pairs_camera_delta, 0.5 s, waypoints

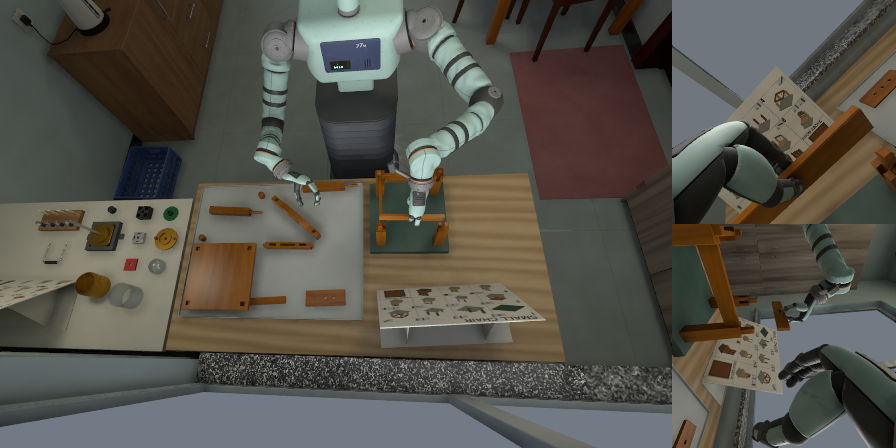R -87 -69 1099, 25 91 32, 82 -2 -58, 52, tips 13 7 104, 18 72 105, 3 72 105. L 221 -20 1004, 8 35 93, 1 -94 35, 5, tips 12 -27 104, 17 -45 106, 4 -46 105. Base. Camera 2007, -12 -37 -92

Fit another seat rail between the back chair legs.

R: position x=+0 y=+0 z=+0 grip=+1 thumb thumb_x=+0 thumb_y=+0 thumb_z=+0 index index_x=+0 index_y=+0 index_z=+0 middle middle_x=+0 middle_y=+0 middle_z=+0 | L: position x=+18 y=+4 z=+46 rotation rx=-0.8 ry=+2.7 rz=+0.6 grip=-5 thumb thumb_x=+2 thumb_y=-11 thumb_z=-4 index index_x=+0 index_y=+10 index_z=-4 middle middle_x=-1 middle_y=+4 middle_z=-2 | base forward=+0 left=+0 turn_left=+0.0
